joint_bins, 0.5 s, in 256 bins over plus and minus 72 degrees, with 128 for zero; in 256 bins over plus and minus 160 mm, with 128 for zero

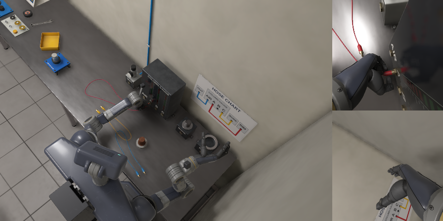R joints 10 65 -11 125 -9 -92 105, 509 -219 538, 89 41 17, 42 -91 0, 96, tips 15 -12 123, 21 106 124, 4 106 125, -13 107 122, -28 104 102. L joints 48 48 -56 81 33 -87 124, 598 299 31, 52 -51 -68, 9 -76 64, 11, tips 17 -28 107, 17 -66 108, 6 -43 74, -10 -40 66, -21 -39 59. Torso joints 527. Base. Camera -33 -298 1607, 39 27 -88, 71 -69 10

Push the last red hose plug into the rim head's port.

128 128 128 128 128 128 128 255 128 128 128 128 128 128 128 128 128 128 128 128 128 128 128 132 128 129 138 129 121 126 37 128 128 128 128 128 128 128 128 128 128 128 128 128 128 128 128 128 128 128
